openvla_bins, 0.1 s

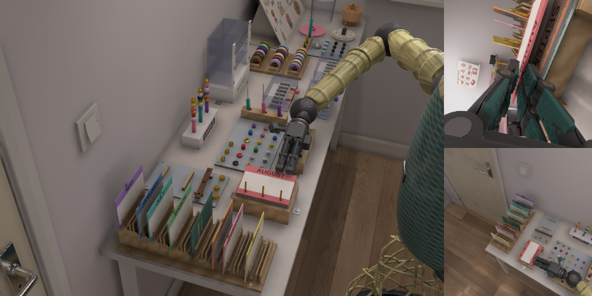R 181 59 1504, -32 75 -58, 6 63 77, 10. Base. Camera 1091, 1 -77 -64

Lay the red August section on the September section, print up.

130 122 128 132 124 127 23 128 128 128
